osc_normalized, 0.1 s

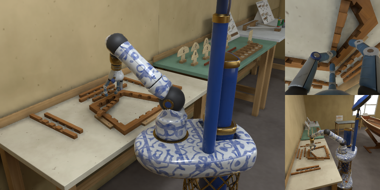R 269 -476 80, 6 -5 -100, 69 -72 8, 60, tips 0 3 141, 48 28 147, -48 28 147. Base. Camera 362 1112 791, -14 -90 -42, -99 16 -1

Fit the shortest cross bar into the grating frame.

[0.028, 0.055, 0.019, 0.010, -0.016, 0.058, 0.14, 0.000, 0.000, 0.000, 0.000, 0.000, 0.000, 0.000, 0.000, 0.000, 0.000, 0.000, 0.000]
